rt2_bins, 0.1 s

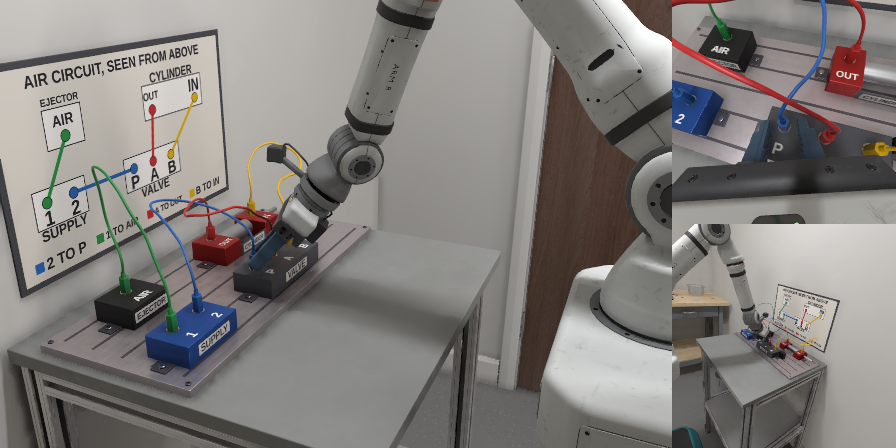R 626 -9 67, 62 24 -75, 36 -93 0, 32. Base. Camera 110 782 495, 41 -84 -37, -90 -43 -1

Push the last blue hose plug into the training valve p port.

0 124 127 130 128 128 128 181 128 128 128
